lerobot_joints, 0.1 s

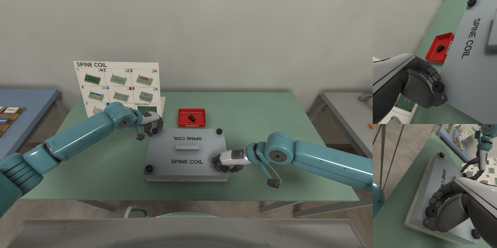R joints 35 57 -70 120 62 -44 -21, 306 -151 103, 1 -1 -100, 25 97 -1, 33, tips 15 23 124, 24 70 125, 6 71 125. L joints 39 37 -57 94 42 -53 13, 483 145 103, -1 1 -100, -81 59 1, 34, tips 15 -23 125, 24 -72 126, 7 -72 125. Torso joints 460. Base. Head 0 53. Camera 101 0 668, 60 0 -80, 0 -100 0
{"right_j1.pos": 34.9, "right_j2.pos": 57.2, "right_j3.pos": -69.6, "right_j4.pos": 119.5, "right_j5.pos": 62.5, "right_j6.pos": -44.1, "right_j7.pos": -21.4, "right_grip.pos": 35, "right_thumb_x.pos": 15.0, "right_thumb_y.pos": 22.6, "right_thumb_z.pos": 124.2, "right_index_x.pos": 23.8, "right_index_y.pos": 70.5, "right_index_z.pos": 124.9, "right_middle_x.pos": 6.3, "right_middle_y.pos": 71.3, "right_middle_z.pos": 125.1, "left_j1.pos": 39.1, "left_j2.pos": 36.7, "left_j3.pos": -57.2, "left_j4.pos": 94.4, "left_j5.pos": 42.4, "left_j6.pos": -52.9, "left_j7.pos": 12.6, "left_grip.pos": 35, "left_thumb_x.pos": 15.0, "left_thumb_y.pos": -22.8, "left_thumb_z.pos": 124.5, "left_index_x.pos": 24.3, "left_index_y.pos": -71.7, "left_index_z.pos": 125.6, "left_middle_x.pos": 6.6, "left_middle_y.pos": -71.7, "left_middle_z.pos": 125.0, "t1.pos": 460.3, "forward.pos": 0.0, "left.pos": 0.0, "turn_left.pos": 0.0, "pan.pos": 0.0, "tilt.pos": 53.4}

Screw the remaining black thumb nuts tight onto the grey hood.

{"right_j1.pos": 44.1, "right_j2.pos": 52.3, "right_j3.pos": -73.9, "right_j4.pos": 109.7, "right_j5.pos": 86.4, "right_j6.pos": -54.8, "right_j7.pos": -57.6, "right_grip.pos": 35, "right_thumb_x.pos": 14.9, "right_thumb_y.pos": 23.0, "right_thumb_z.pos": 124.2, "right_index_x.pos": 23.8, "right_index_y.pos": 69.9, "right_index_z.pos": 125.0, "right_middle_x.pos": 6.3, "right_middle_y.pos": 71.4, "right_middle_z.pos": 125.1, "left_j1.pos": 32.7, "left_j2.pos": 30.4, "left_j3.pos": -52.1, "left_j4.pos": 99.1, "left_j5.pos": 17.8, "left_j6.pos": -67.0, "left_j7.pos": 43.0, "left_grip.pos": 35, "left_thumb_x.pos": 15.2, "left_thumb_y.pos": -22.6, "left_thumb_z.pos": 124.5, "left_index_x.pos": 24.3, "left_index_y.pos": -70.7, "left_index_z.pos": 125.6, "left_middle_x.pos": 6.6, "left_middle_y.pos": -72.3, "left_middle_z.pos": 124.9, "t1.pos": 460.2, "forward.pos": 0.0, "left.pos": -0.1, "turn_left.pos": 0.0, "pan.pos": 0.0, "tilt.pos": 53.4}
